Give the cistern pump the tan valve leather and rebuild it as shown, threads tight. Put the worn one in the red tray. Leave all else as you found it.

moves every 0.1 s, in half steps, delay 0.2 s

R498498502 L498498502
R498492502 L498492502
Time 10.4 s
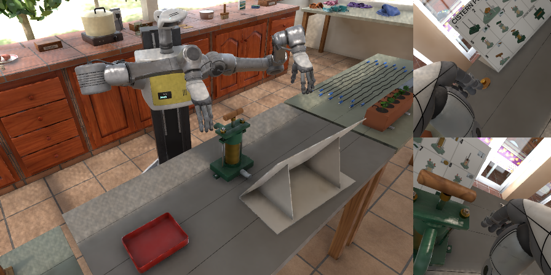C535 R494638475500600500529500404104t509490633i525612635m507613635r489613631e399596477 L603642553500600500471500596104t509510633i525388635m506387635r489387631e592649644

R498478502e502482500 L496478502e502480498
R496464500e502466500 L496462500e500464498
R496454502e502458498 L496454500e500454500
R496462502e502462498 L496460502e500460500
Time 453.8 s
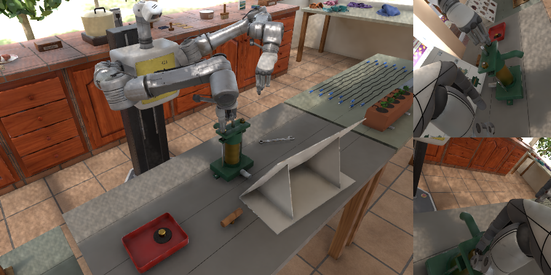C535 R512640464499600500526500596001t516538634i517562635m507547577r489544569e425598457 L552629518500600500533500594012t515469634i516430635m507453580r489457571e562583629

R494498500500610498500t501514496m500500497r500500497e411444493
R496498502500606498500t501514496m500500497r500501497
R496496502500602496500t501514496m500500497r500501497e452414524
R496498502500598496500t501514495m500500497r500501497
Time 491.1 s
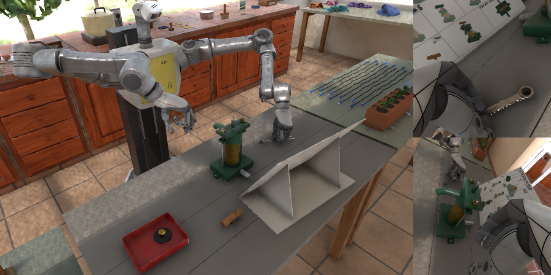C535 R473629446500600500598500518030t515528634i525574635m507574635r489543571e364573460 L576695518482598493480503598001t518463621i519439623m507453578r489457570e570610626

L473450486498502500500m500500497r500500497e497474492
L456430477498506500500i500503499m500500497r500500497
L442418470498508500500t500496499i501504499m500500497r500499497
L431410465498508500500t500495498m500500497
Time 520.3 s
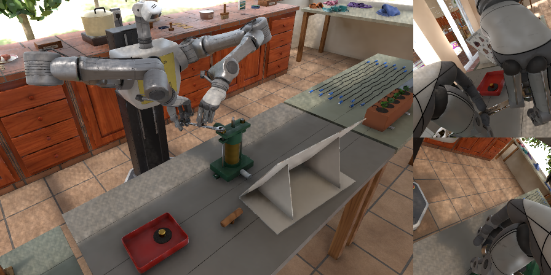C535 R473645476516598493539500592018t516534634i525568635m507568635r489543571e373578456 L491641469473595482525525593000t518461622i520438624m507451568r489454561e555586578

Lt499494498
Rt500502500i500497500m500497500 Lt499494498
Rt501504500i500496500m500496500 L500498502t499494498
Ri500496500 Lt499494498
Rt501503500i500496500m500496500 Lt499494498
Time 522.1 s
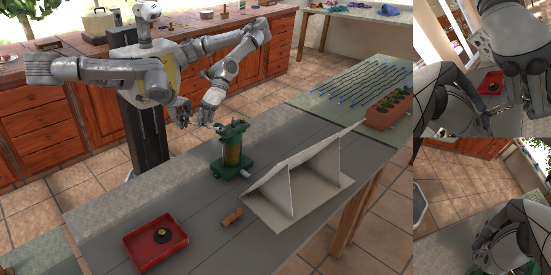C535 R473645476516598493539500592000t518546632i525557634m506557633r489545563e373578456 L492641470473595482525525594001t518463622i519440623m507451568r489454561e555586579

Rt499494502
Rr500499506
Rt500498500m500501500r500500505 Lt500496499i500503499
Rt500499501 Lt500501500i500501500
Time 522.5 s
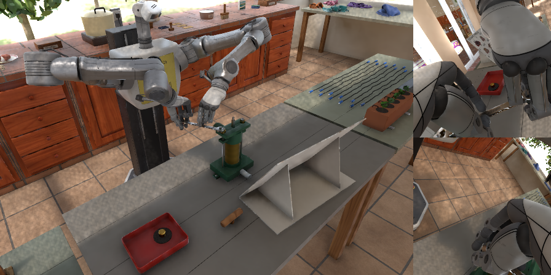C535 R473645476516598493539500592003t517541634i525560635m507560635r489544567e373578456 L492641469473595482525525594001t518462622i519439624m507451568r489454561e555586578

Li500499500
Rt500501500 Lt500502500
Li500498500
Lt500502500i500498500
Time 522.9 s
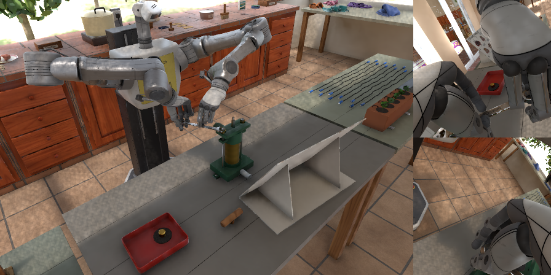C535 R473645476516598493539500592007t516538635i526561635m507561635r489544571e373578456 L491641469473595482525525594002t517463622i519439624m507451568r489454561e555586578

Lt499505500i499495500m500500501r500500501
Rt500501500 Li499494500m500501505r500502505
Lt499502500m500501506r500501506
Lt500499500m499500506r500501506
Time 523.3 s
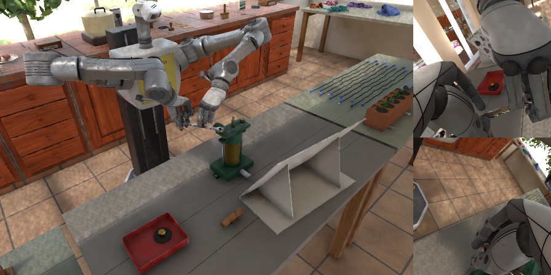C535 R473645476516598493539500592006t517539635i526561635m507561635r489544572e373578456 L491641469473595482525525594006t517466622i519436624m507451568r489454561e555586578

Li500499500m499500506r500501505
Lm500501505r500501504
L498500502504502498500m500501504r500501503
L496500502512504495500m500500502e473458482
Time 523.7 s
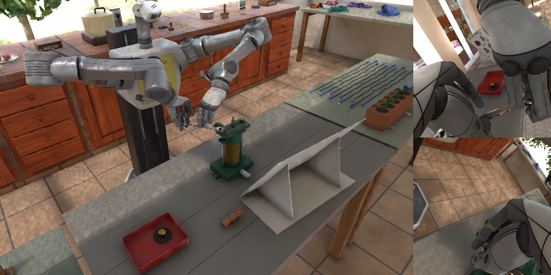C535 R473645476516598493539500592006t517540635i526561635m507561635r489544572e373578456 L491641469473595482525525594010t517468622i518431624m507452575r489456568e555586578

R500498498e508496501 L496496500515506493500m500500502
R499498490 L496492498517506493500
R504498496 L496492500517506493500
R509498511 L500490500517506493500
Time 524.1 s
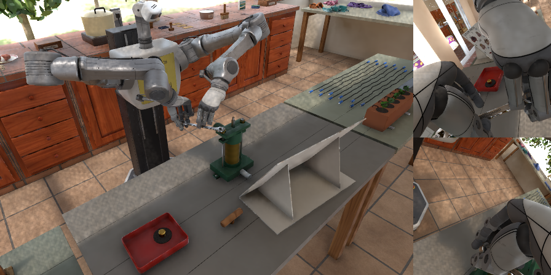C535 R473645476516599493539500592006t517540635i526561635m507561635r489544572e374578456 L491642469475596489528518594009t517467622i518431624m507453579r489457571e551579576

R511498513 L502492502515506493500
R506496500 L506494504
R503498490 L506496504
R506498496 L508498501
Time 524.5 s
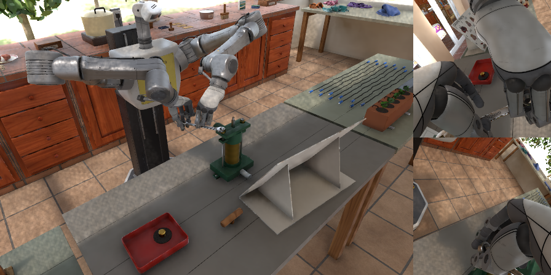C535 R474645476516599493539500592006t517540635i526561635m507561635r489544572e375577456 L491640469480598502532505594009t517467622i518431624m507453580r489457571e547578572

R510498503
R512498505i499499500
L500498504
R500498504 L500498504
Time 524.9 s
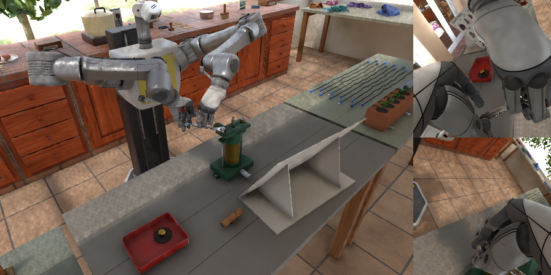C535 R476645475516598493539500592006t517540635i526562635m507561635r489544572e376578456 L493640469481598503533504594009t517467622i518431624m507453580r489457571e547578571

R496498502
R496498502
Rt500500499
hold
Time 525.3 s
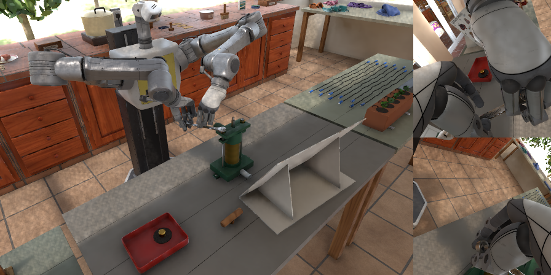C535 R476645475516598493539500592006t517540635i525561635m507561635r489544572e377578456 L493640469481598503533504594009t517467622i518431624m507453580r489457571e547578571

hold
R501498510500502500500 L500498504
R504498520500506500500 L501498508500506500500e504508498
R511496535500520500500t500504499i500498499m500498499r500500499 L503498516500520500500e512524499
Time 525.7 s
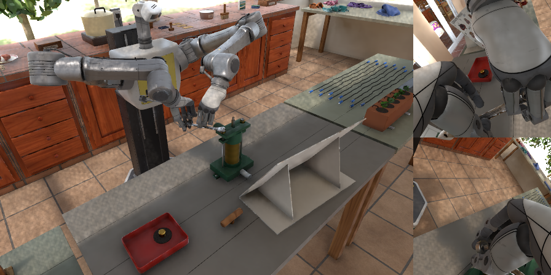C535 R476645475516598493539500592006t517539634i525561635m507561635r489544572e376578456 L493640469481598503533504594009t517467622i518431624m507453580r489457571e547578571

R517496545500530500500t501509497i500495498m500496498r500500497 L508498521498530500500e520540498
R515498535500522500500t501510497i499495498m499495498 L507498517500522502500e516536499
R508498519t501511497r500500497 L505496510500510502500e506518496
Rt501511497r500500497
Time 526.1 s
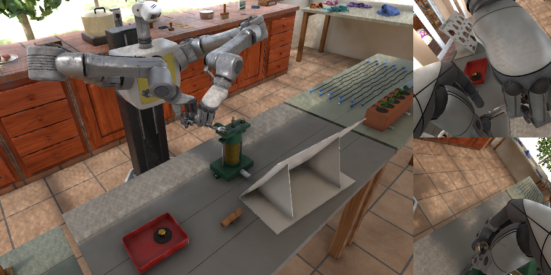C535 R478645481514599491552500585003t517540634i525558634m507559634r489544570e377574457 L494640472481598505546504589009t517467622i518431624m507453580r489457571e549582572

Rt500509497r500500497 L498498502
R501496508500504500500t500507498r500500497 L500498504500502500500
R510496519498514500500t500506498m500501500r500501497 L505498512500512500500
R519498533498526500500t500505499i500498500r500501497 L509498517500524500500
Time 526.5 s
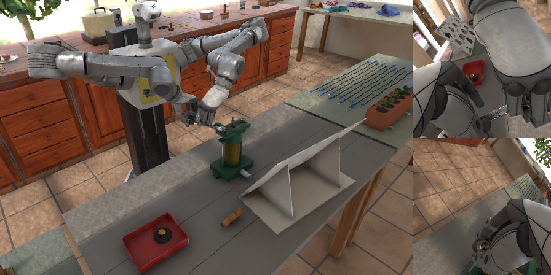C535 R479645482514599491554500584000t517542633i525558634m506556633r489544566e377573458 L494640472481598506548504588009t517467622i518431624m507453580r489457571e550583572

R525498538498530500500t500505499i500499500r500501497e526454524 L512498521500530500500
R527496538500528500500t500505499m501501501r500501497 L512498519500530500500
R518496525500518498500t500506498i500501500r500501498 L507498513500518500500
Rt500504498m500502501r500501500
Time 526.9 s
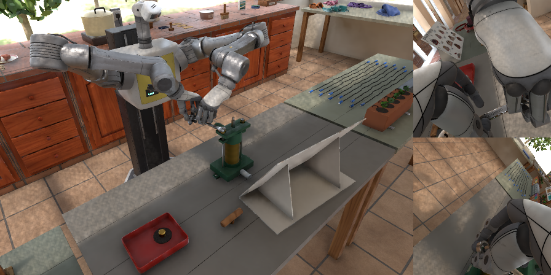C535 R482645487512599488567501574001t517540634i525557634m506557633r489545562e379567461 L496640475482598509562504579009t517467622i518431624m507453580r489457571e552588572

R500498504t500503499r500500502
Ri500501501m500502501r500499503
R505496508498502500500t500500501i501503501m500503501r500499506 L500498504500502500500
R513498515498512500500r500499506 L505498510500512500500
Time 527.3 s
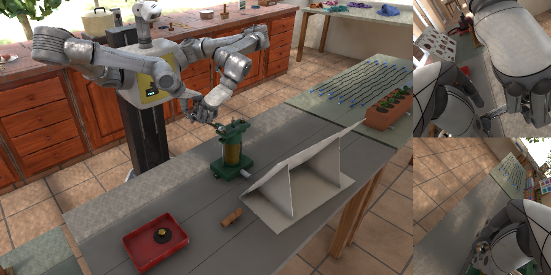C535 R484645488512599488571500570003t517539634i525558634m506559634r489546562e381563463 L496640476483598510566504575009t517467622i518431624m507453580r489457571e553591571

R522498524500522500500t500502500r500499506 L511498513500522500500
R528496530500524500500t501506499r500499505 L515498515500528500500
R530496530500518500500t501508498r500499503e552446546 L513500515500526500500
R522498520498510500500t502510498e537464533 L507500512500516500500
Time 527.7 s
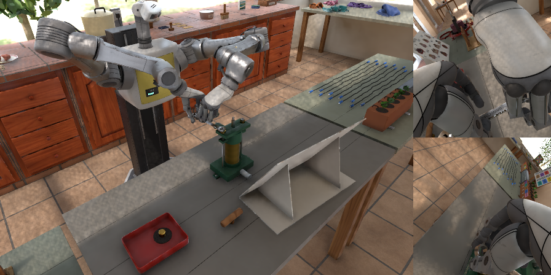C535 R486645491510599487578500562012t516534636i526561635m506561635r489544569e384559466 L498640477484598512573504568009t517467622i518431624m507453580r489457571e553593570

Rt502511498e519488513 L502498506
Rt502511497
Rt502511497
R504496506t502511497 L500500504500502500500
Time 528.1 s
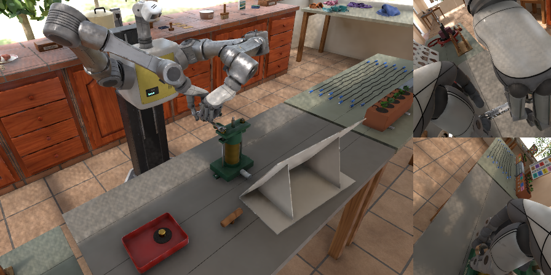C535 R490645494509599485582501557009t516536636i526561635m506562635r489543572e391551473 L499640479485598513580504560009t517467622i518431624m507453580r489457571e553596569

R517496515500504500500 L509500509500512500500
R530496522500510500500 L515498513500522500500
R538498525500512500500e565452561 L517498515500528500500e490514479
R540498523498512498500e567450569 L515498513500528500500e488512479
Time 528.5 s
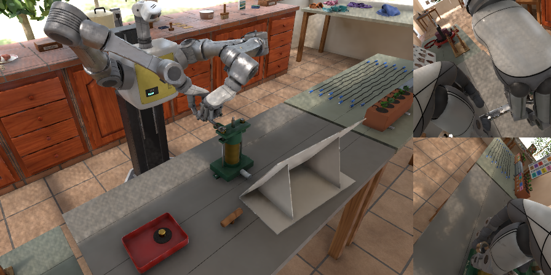C535 R491645495509599486583501556006t517539635i526561635m506562635r489543572e392550474 L500640479486598514583504556009t517467622i518431624m507453580r489457571e553597568

R527496516t502509497e546470547 L509498509500518500500e491508483
Re521490516
Re508502499
R502498502500500500500e506506496 L500498500500500500500
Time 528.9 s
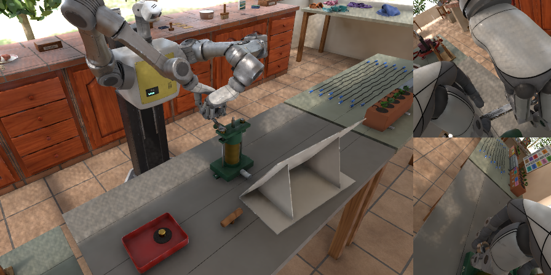C535 R497645498508599485586501550006t517539634i526561635m506562635r489543572e403541486 L503640481488598516591504542009t517467622i518431624m507453580r489457571e551599565

Re504508494
R504496506 L500498504
Rt501507498
hold
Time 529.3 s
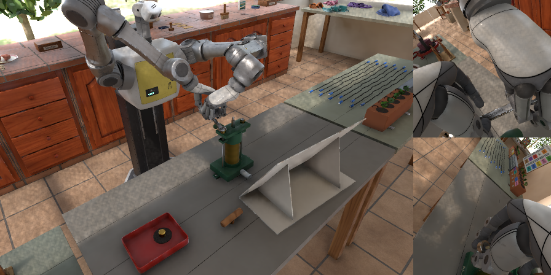C535 R497645498508599485586501550004t517541634i526561635m506562635r489543572e403540487 L503640481488598516591504542009t517467622i518431624m507453580r489457571e551599565

R504498506t501507499 L502498504500502500500
R517498509500504500500 L508498505500512500500
R529498514500510500500t501507499 L515500509500524500500
R537498515498512500500 L517500511500528500500
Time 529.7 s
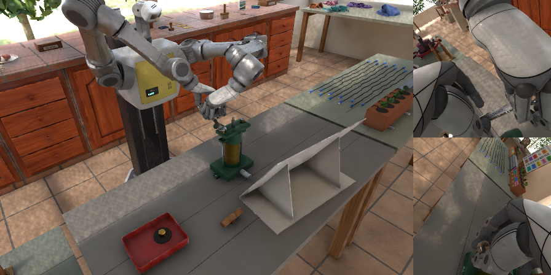C535 R497645498508599485587501550005t517540634i526561635m506562635r489543572e403540487 L503640481489598516591504541009t517467622i518431624m507453580r489457571e551599565

R537496515498510500500 L517498509500524500500
R527496510t502509497 L508498505500514500500
Rt502510497
L498498502
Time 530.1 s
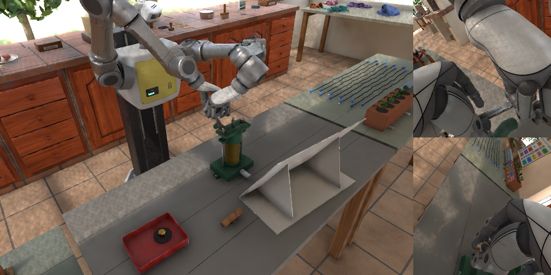C535 R503645500506599485590501544008t516538635i526561635m506562635r489543572e413535499 L506640482491598518597504525009t517467622i518431624m507453580r489457571e549601561

R502496506498500498500t502510497
Rt502510497
hold
hold
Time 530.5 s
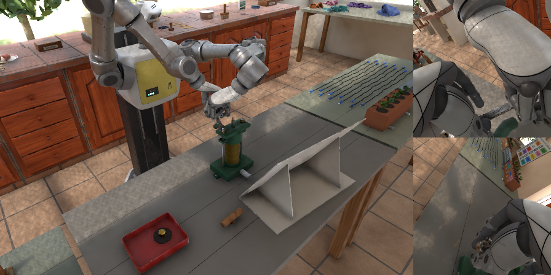C535 R504645500507599484590501543006t517540635i526561635m506562635r489543572e415535501 L506640482491598518597504524009t517467622i518431624m507453580r489457571e549601561

hold
R517496507500504500500t502510497 L504498504500510500500
R527496510500506500500 L510498505500516500500
R525498510 L508498505500512500500
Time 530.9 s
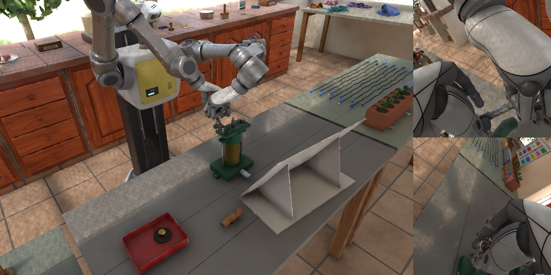C535 R504645500507599484590500543006t517540635i526561635m506562635r489543572e415534502 L506640482492598518597504523009t517467622i518431624m507453580r489457571e549601561

hold
R506496506
hold
Rt502511496
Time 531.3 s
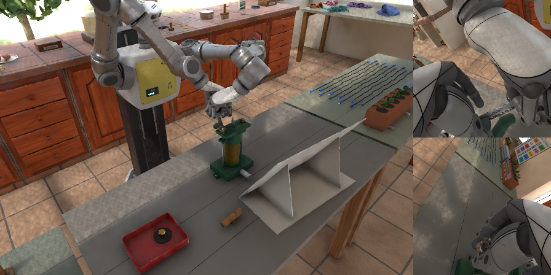C535 R507645500507599484591500541006t517539635i526561635m506562635r489543572e419534505 L508640482493598519599504516009t517467622i518431624m507453580r489457571e547602559

R498498504 L498500502500498500500
R490498503 L496500502500494500500
R486496503498498500500
R486496503t501507498
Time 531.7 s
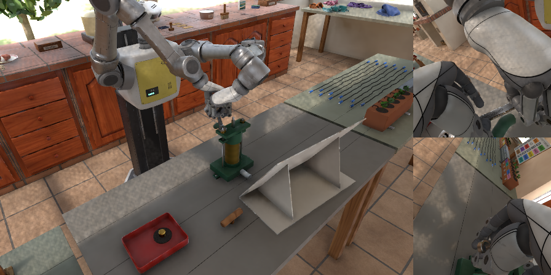C535 R506645500507599484591500541004t517542633i526561635m506562635r489543572e418534505 L508640482493598519598504517009t517467622i518431624m507453580r489457571e547602559

R486496503t501504499 L498502504
R490498505t500502500 L498506504e500502502
R494498504t500499501 L498510504e500502500
R496500504t499498501 L498510504
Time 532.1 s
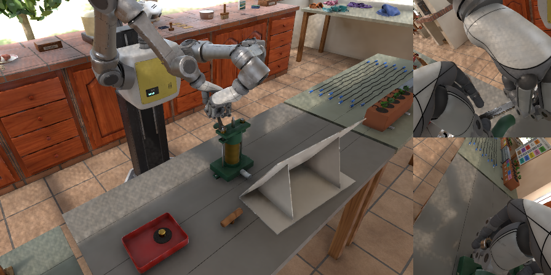C535 R504645500507598484591500542000t518547632i526561635m506562635r489543572e417533506 L507641482492598519598504519009t517467622i518431624m507453580r489457571e548602559

R496500502t499497501 L496506502
Rt499496501
Rt499496501
Rt499497501
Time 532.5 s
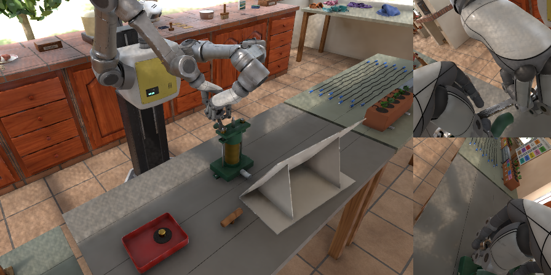C535 R503645501507598484591501542001t518544633i526561635m506562635r489543572e417532507 L507643483492598519598504519009t517467622i518431624m507453580r489457571e548602560

hold
Rt500498500
Rt500499500 L498500502
hold
hold
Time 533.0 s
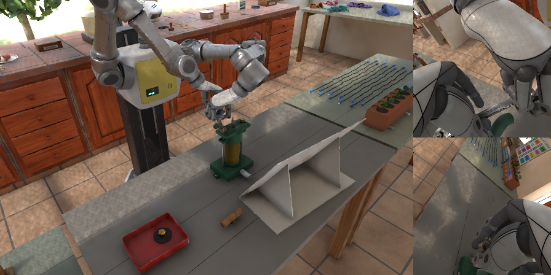C535 R503645501507598484591501542005t517540634i526561635m506562635r489543572e417532507 L507643483492598519598504519009t517467622i518431624m507453580r489457571e548602560

R496500502
hold
hold
R498498502 L496498500
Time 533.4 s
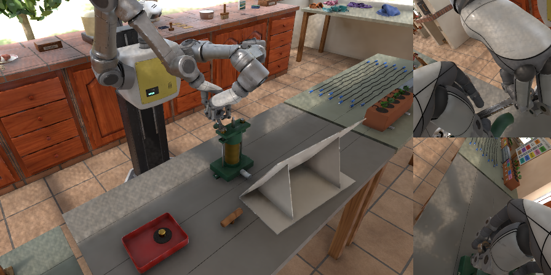C535 R503645501507598484591501542006t517540634i526561635m506562635r489543572e417532507 L507643483492598519598504519009t517467622i518431624m507453580r489457571e548602560

hold
Lt500496500i500504500
Lt501495500i501505500
Lt501495500i501505500
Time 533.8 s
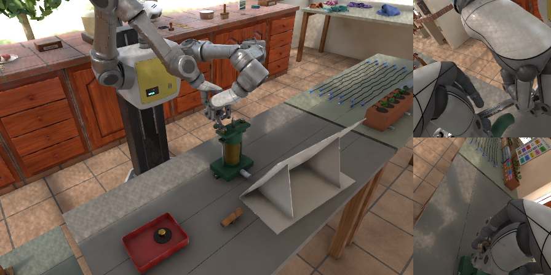C535 R503645501507598484591501542006t517540634i526561635m506562635r489543572e417532507 L507643483492598519598504519009t517467622i518431624m507453580r489457571e548602560

Lt501495500i501505500
Lt500499500i500505500
L498500502i500505500
Rt500501500 Lt500497499i500502499
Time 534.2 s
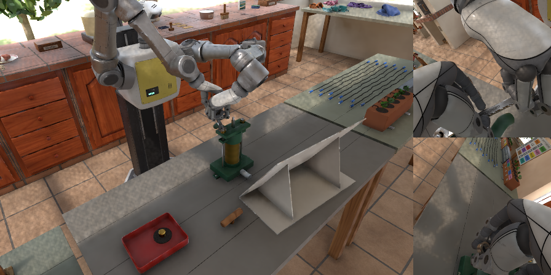C535 R503645501507598484591501542006t517539634i526561635m506562635r489543572e417532507 L507643483492598519598504519001t518462623i519437624m507453580r489457571e548602560

Lt501493498i501504497m500500498r500500499
Lm500500496r500500497
Ri500499500m501499500 Lt501493498
Lt500494498m500500497r500500497
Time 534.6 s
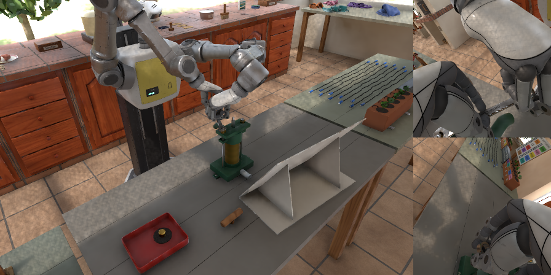C535 R503645501507598484591501542007t517539635i526562635m506562635r489543572e417532507 L507643483492598519598504519000t518462622i519439623m507453579r489457570e548602560

Rt500502499 Lt500495498i500505498m500500497r500500497
Ri499499500m500499500 Lm500500497r500500497
Rt500499499i499502500m500502500 L498498502498500506500
Rt499494500i499507500m500507500 L502498502495500518500m500500498r500499498
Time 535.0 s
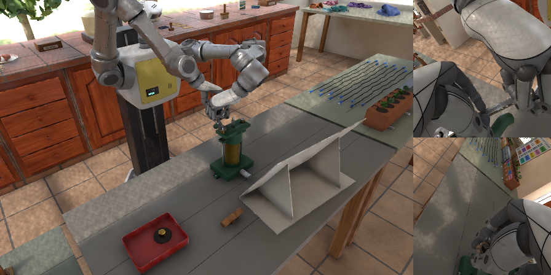C535 R503645501507598484591501542007t517539635i526561636m507562636r489543572e417532507 L507643483492598519598504519000t518461622i519438623m507453575r489456566e548602560

Rt499494500i500508500 L502496504494500523500
Rt499495500i500505500m499504500 L502496504497500514500
R494500504t500498500i501501500 L496494504500498504500t500495499
R490498505 L492494505500496500500t500496499i501504498m500499499r500499499
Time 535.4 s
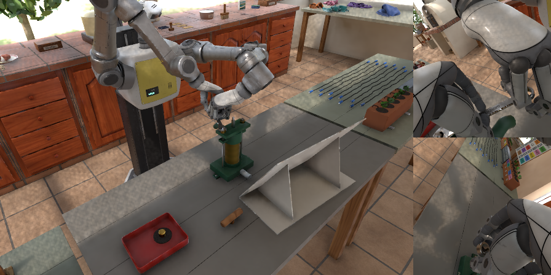C535 R503645501507598484591501542018t516534634i525568636m507568636r489543572e417532507 L507643483481597516597515519000t518461622i519438624m507453572r489456564e550606561

R492498507t500501500 L493494509500498500500t500497499i501503498r500499500
R499498510t500501500 L499494510500504500500t500497499m500500501r500500501
R499500512500502500500 L499496510t500497499
R493500511500500500500 L495498508500500500500t500497499
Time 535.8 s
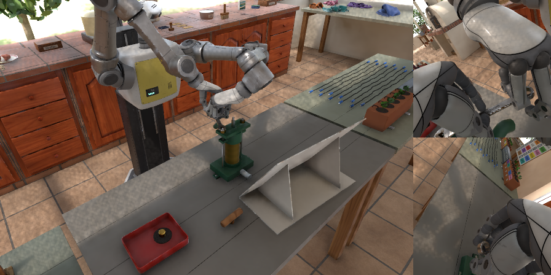C535 R502645501507598484591501542019t516533634i526568636m506568636r489543572e417532508 L506642484481597516597516520000t518461622i519438624m507452571r489455564e551606562

R489500511 L491498511
R491498511e497504490 L491496513
R495498510e499504490 L493496511t500496499i500504498
Re501504490 Lt500495499m500500499r500500499
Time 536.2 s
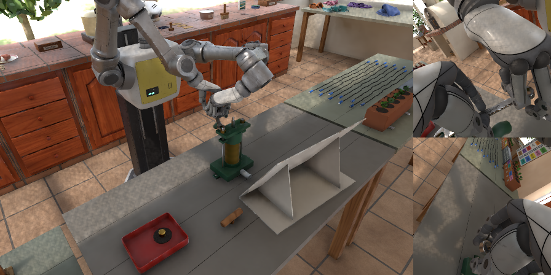C535 R501645503507598484591501542019t516534634i526568636m506568636r489543572e417530512 L506642485481597516597516519000t518461622i519438624m507453573r489455565e552606563

Lt500495499i501505498m500500498r500499498
Lt500494498i501506497m500499497
Lt500494498i501507497r500499498
Lt500493497m500499498r500499498
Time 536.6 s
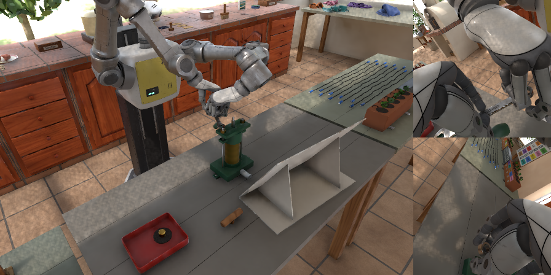C535 R501645504507598484591501542019t516534634i526568636m506568636r489543572e417530512 L505642486481597516597516519000t518460623i519438624m507453571r489455563e552606564

Lt500493497m500500498
Lt500493497m500500498
Lt500493497r500500499
Lt500494498
